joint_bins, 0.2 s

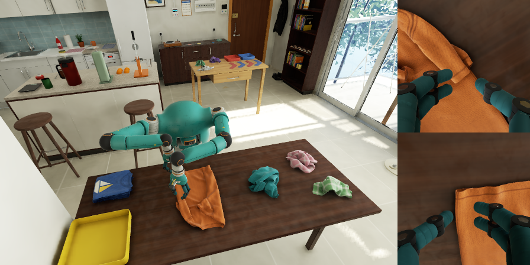R joints 127 75 -78 136 105 -80 -1, 370 -125 64, 0 8 -100, 0 100 8, 27, tips 0 -23 145, 12 21 147, -12 21 146. L joints 128 22 -71 64 -90 91 -55, 563 -117 73, 8 -8 -99, -57 -82 2, 30, tips 0 24 145, 12 -23 147, -12 -23 147. Torso joints 313. Base. Camera 1272 -116 959, -81 14 -58, 20 98 -5

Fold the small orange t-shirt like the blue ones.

128 128 128 128 128 128 128 56 128 128 128 128 128 128 128 128 128 129 131 126 131 125 129 130 61 128 128 128 128 128 128 128 128 128 128 128 128 128
